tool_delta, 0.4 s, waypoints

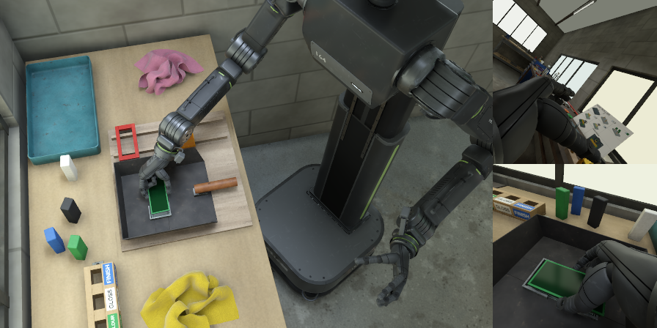R -219 1306 667, 17 86 -47, -97 7 -22, 32, tips 12 8 104, 12 67 105, 5 38 54, -8 35 48, -18 35 44. L 293 1102 361, -94 -1 -34, -33 26 91, 81, tips 13 10 103, 18 -89 104, 3 -89 105, -11 -90 102, -24 -88 86. Base. Camera 1344, 2 86 51, 100 -2 0

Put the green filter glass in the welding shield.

R501501508500500500485t501508499i501493500m500500500r500500500l500500500 L500500500 B500500500
